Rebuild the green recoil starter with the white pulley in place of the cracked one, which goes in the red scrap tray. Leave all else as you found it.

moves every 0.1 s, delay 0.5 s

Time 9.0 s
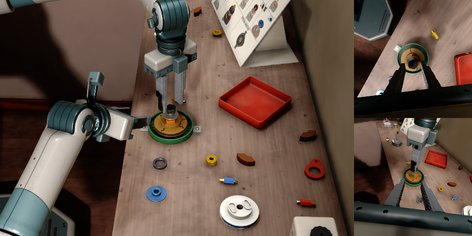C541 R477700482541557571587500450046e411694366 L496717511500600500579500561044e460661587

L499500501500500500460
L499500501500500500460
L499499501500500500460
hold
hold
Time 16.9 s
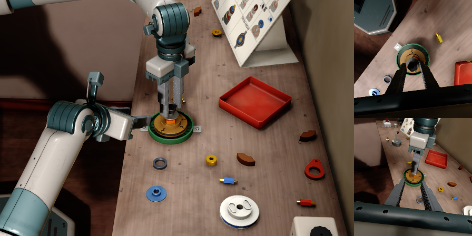C541 R477700482541557571587500450046e411694366 L496720511500600500574500567039e460664587

L499499501
hold
hold
hold
hold
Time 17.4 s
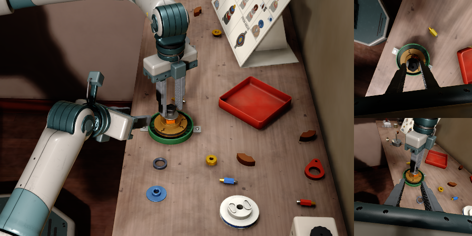C541 R477700482541557571587500450046e411694366 L496720511500600500584500554039e460664587

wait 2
L499499501500477500500
L499499501499454500500
L499499501499434500500
L499499501499428500500
L499498501499426500500e500495499
L499498501499425500500
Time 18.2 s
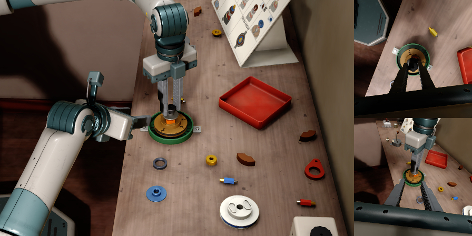C541 R477700482541557571587500450046e411694366 L496720511500600500584500554028e460664587

L499498501499425500500
L499498501499425500500
L499498501499425500500
L499498501500425500500
L499498501500424500500
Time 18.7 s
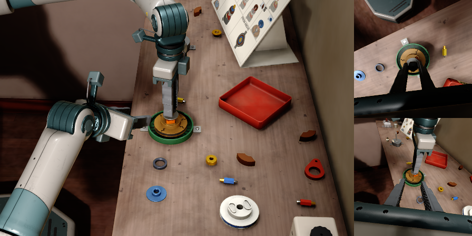C541 R477700482541557571587500450046e411694366 L496720511500600500511500599028e460662587

L499498501500425500500
L499497501500425499500
L499497501500425499500
L499497501500425500500e498491500
L499497501500425500500
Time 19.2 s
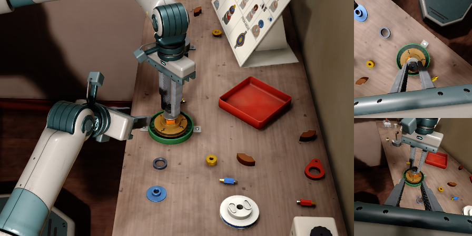C541 R477700482541557571587500450046e411694366 L496720511500600500426500567028e460661588

L499497501500425500500
L499497501500425500500
L499497501500424500500
L499497501500424500500
L499497501500425500500
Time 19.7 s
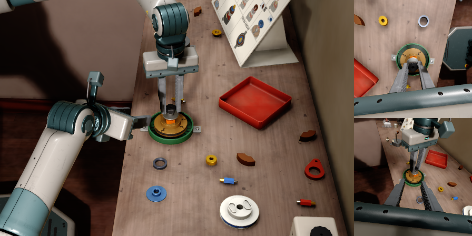C541 R477700482541557571587500450046e411694366 L496720511500600500408500460028e459658588

L499496501500425500500
L499496501500425500500
L499496501500425500500
L499496501500425500500
L499496501500425500500
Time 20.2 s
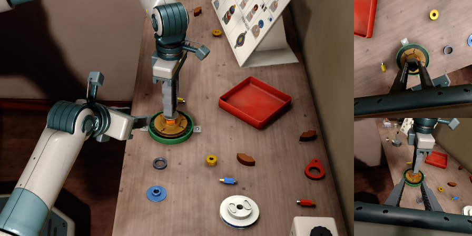C541 R477700482541557571587500450046e411694366 L496720511500600500478500402028e459655588

L499496501500425500500
L499496501500428500500
L499496501500448500500
L499496501500470500500
hold
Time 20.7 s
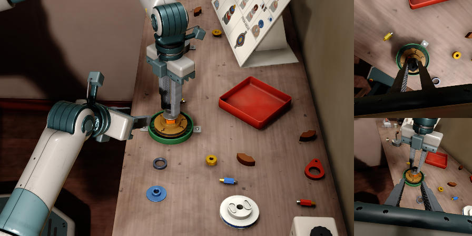C541 R477700482541557571587500450046e411694366 L496720511500600500573500432028e458651588

hold
hold
hold
L499496501500500500511
hold
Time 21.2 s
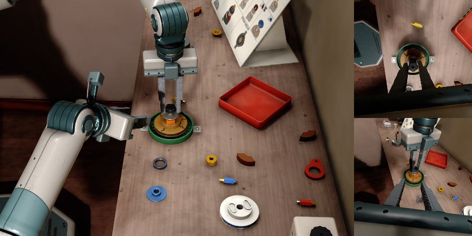C541 R477700482541557571587500450046e411694366 L496720511500600500599500510028e457648587

hold
hold
L499500501500513500500
L499500501500535500500
L499499501500556500500
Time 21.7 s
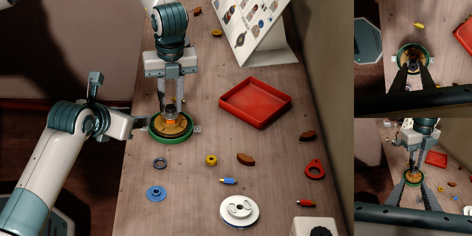C541 R477700482541557571587500450046e411694366 L496719511501600500599499514039e457647587

L499500502500569500500
L499500502500573500500
L499500501500575500500
L498499501500575500500
L499499500500575500500
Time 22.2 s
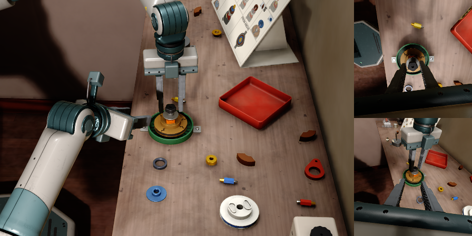C541 R477700482541557571587500450046e411694366 L496719511500600500600500494039e458649587

L498499501500575500500
L499499501500575500500
L499500501500575500500
L499500501500575500500
L499499501499575500500
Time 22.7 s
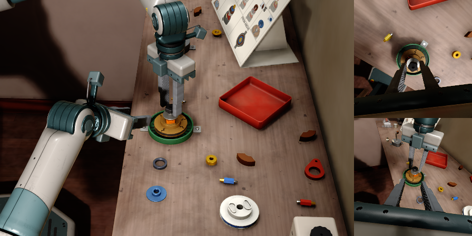C541 R477700482541557571587500450046e411694366 L496719511500600500547500412039e459653588

L499499501499575500500
L498499501499575500500
L499499501500576499500
L499499501500576499500
L499499500500575499500
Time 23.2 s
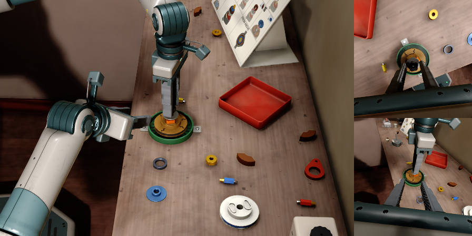C541 R477700482541557571587500450046e411694366 L496720511500600500448500415039e459657588

L499499500500575500500
L499500501500575500500
L499500501500575500500
L498500501500575500500
L498499501500575500500
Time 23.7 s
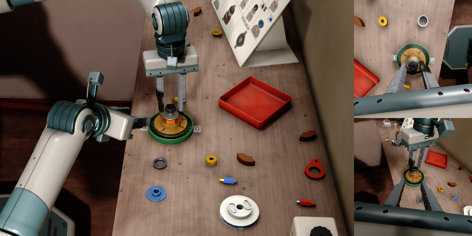C541 R477700482541557571587500450046e411694366 L496719511500600500400500503039e460660588

L499499501500575500500
L499499501500575500500
L499499501500575499500
L499499501500576499500
L499499501500576499500
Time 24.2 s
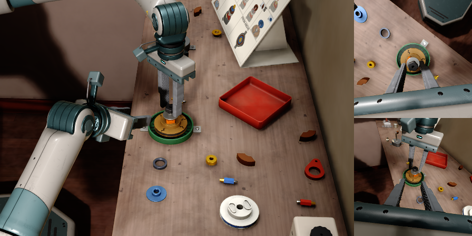C541 R477700482541557571587500450046e411694366 L496720511500600500443500582039e460662588

L499500501500563500500
L499500501500540500500
L499499501500519500500
hold
L498499501500501500461
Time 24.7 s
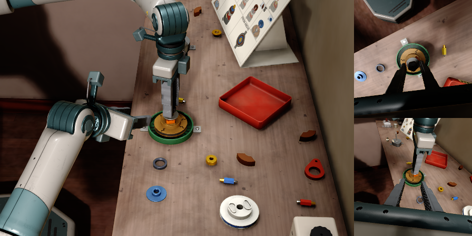C541 R477700482541557571587500450046e411694366 L496720511500600500552500585039e460664588

hold
L499499501
hold
hold
hold
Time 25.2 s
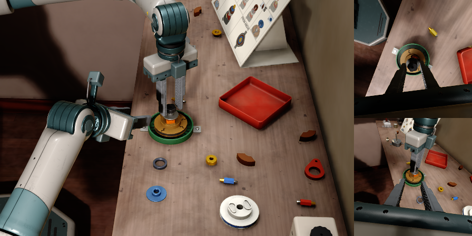C541 R477700482541557571587500450046e411694366 L496720511500600500585500553036e460664588

L499499501500477500500
L499499501500454500500
L499499501500435500500
L499499501500428500500
L499498501500426500500
L499498501500425500500e500494497
L499498501500424500500
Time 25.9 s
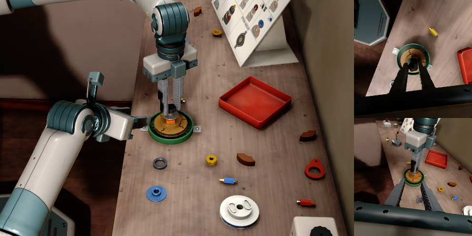C541 R477700482541557571587500450046e411694366 L496720511500600500578501562028e460664588

L499498501500424500500
L499498501500425500500
L499498501500425501500
L499498501500425501500
L499498501500425501500
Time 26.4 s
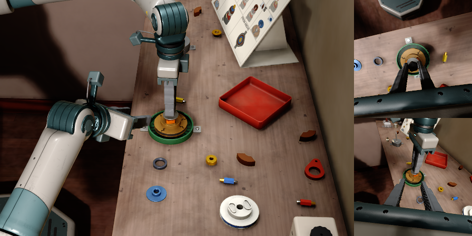C541 R477700482541557571587500450046e411694366 L496720511500600500501500600028e460663588

L499497501500425500500
L499497501500425500500
L499497501500424500500
L499497501500424500500e498490498
L499497501499424500500
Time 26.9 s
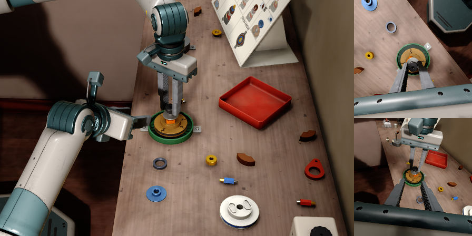C541 R477700482541557571587500450046e411694366 L496720511500600500409500542028e460660588

L499497501499425500500
L499497501499425500500
L499497501499425500500
L499497501499425500500
L499496501499425500500
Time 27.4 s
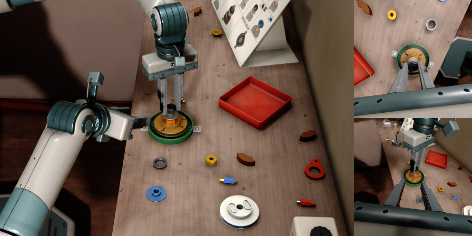C541 R477700482541557571587500450046e411694366 L496720511500600500413500451028e460658588

L499496501499425500500
L499496501499425500500
L499496501500425499500
L499496501500424499500
L499496501500424499500
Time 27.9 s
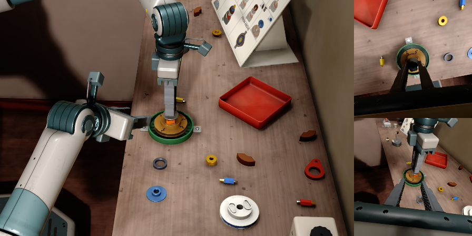C541 R477700482541557571587500450046e411694366 L496720511500600500509500400028e459654587

L499496501500428500500
L499496501500448500500
hold
L499496501500489499500
hold
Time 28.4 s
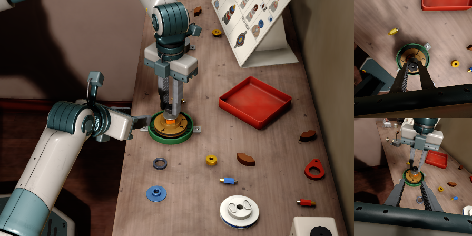C541 R477700482541557571587500450046e411694366 L496720511500600500591500458028e458650587

hold
hold
hold
L499496501500500500511
hold
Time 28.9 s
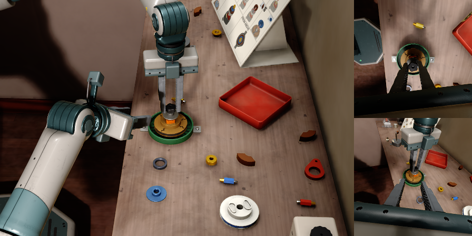C541 R477700482541557571587500450046e411694366 L496720511500600500599500512028e457648587

hold
hold
L499500501500512499500
L499500501500534499500
L499500501500556500500
L499500501500569500500
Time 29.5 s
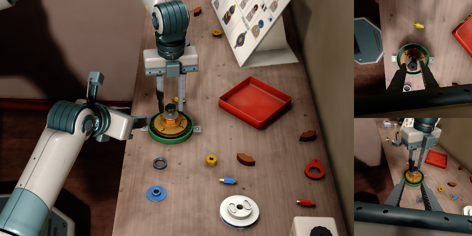C541 R477700482541557571587500450046e411694366 L496719511500600500599500513039e457647587

L499500501500573500500
L499499501500575500500
L498499501500575499500
L499500501500575499500
L498500501500575500500
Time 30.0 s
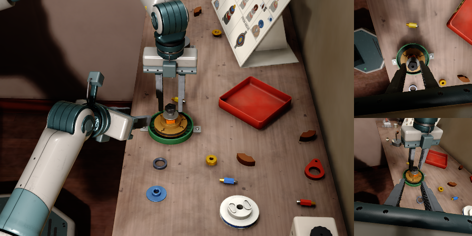C541 R477700482541557571587500450046e411694366 L496719511500600500597500475039e458650587

L499499501500575500500
L499499501500575500500
L499500501500575500500
L499500501500575500500
L499500501500575500500
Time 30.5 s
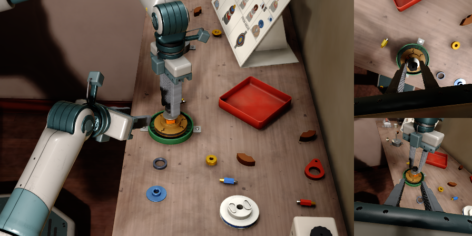C541 R477700482541557571587500450046e411694366 L496719511500600500528500404039e459654588

L499499501500575500500
L499499501500575500500
L499499501500575500500
L499499500499575500500
L498499501499575500500
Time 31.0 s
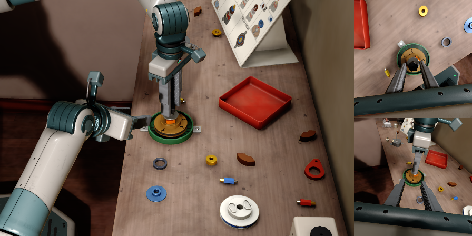C541 R477700482541557571587500450046e411694366 L496719511500600500431500428039e459658588

L499500501500575500500
L499500501500575500500
L499500501500575500500
L499499501500575500500
L499499501500575500500
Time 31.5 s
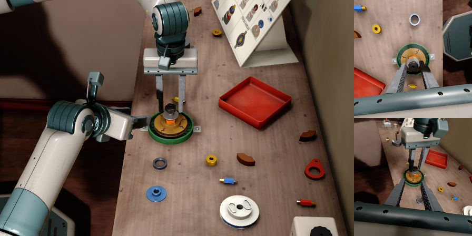C541 R477700482541557571587500450046e411694366 L496719511500600500401500513039e460660588

L499499501500575499500
L498500501500575499500
L498500501500575500500
L499500501500575500500
L499499501500563500500
